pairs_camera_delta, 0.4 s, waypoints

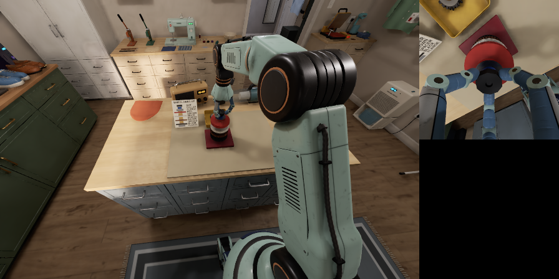R 55 -135 684, 0 63 78, 49 68 -55, 33, tips 0 -25 146, 21 12 146, -21 12 146. Base. Head -6 51. Camera 667, 0 -63 -78

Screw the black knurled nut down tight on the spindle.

position x=+0 y=+0 z=+0 rotation rx=+0.0 ry=+1.4 rz=+2.0 grip=-15 thumb thumb_x=+0 thumb_y=+7 thumb_z=-2 index index_x=-10 index_y=-6 index_z=-4 middle middle_x=+9 middle_y=-6 middle_z=-4 | base forward=+0 left=+0 turn_left=+0.0
